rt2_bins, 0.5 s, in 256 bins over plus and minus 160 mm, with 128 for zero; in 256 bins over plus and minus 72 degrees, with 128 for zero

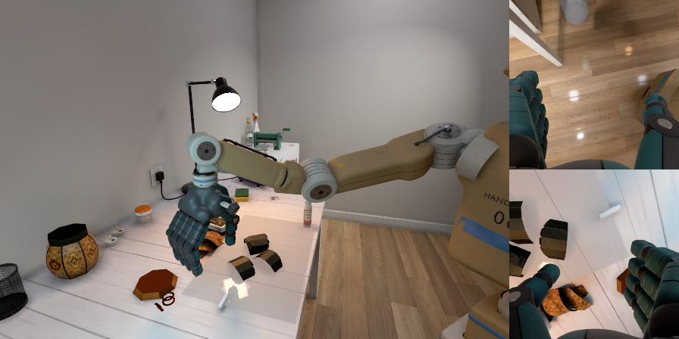R 690 -427 100, 2 0 -100, 95 32 2, 108, tips 0 -68 180, 43 65 184, 14 65 184, -14 65 184, -43 65 184. L 645 257 4, 21 -38 -90, -84 -55 3, 156, tips 0 97 180, 43 -93 183, 14 -93 183, -14 -93 183, -43 -93 183. Camera 832 153 488, -41 -86 -29, -90 44 -2

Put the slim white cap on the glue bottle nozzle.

0 152 187 121 127 130 169 78 128 128 128 128 128 128 128 128 128 128 128 128 128 128 128 128 129 128 128 128 128 0 128 128 128 128 128 128 128 128 128 128 128 128 128 128 128
